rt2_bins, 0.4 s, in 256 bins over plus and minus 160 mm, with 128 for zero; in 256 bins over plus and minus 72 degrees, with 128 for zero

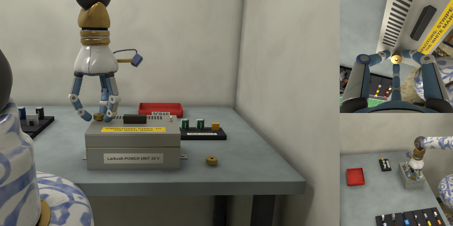R 410 32 99, 0 -1 -100, -99 -16 0, 32, tips 0 -24 147, 21 12 147, -21 12 147. Base. Camera -151 -278 274, 93 25 -26, 26 -97 2

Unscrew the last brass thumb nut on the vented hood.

0 128 128 128 128 128 129 217 128 133 128 124 126 128 131 126 128 128 128 128
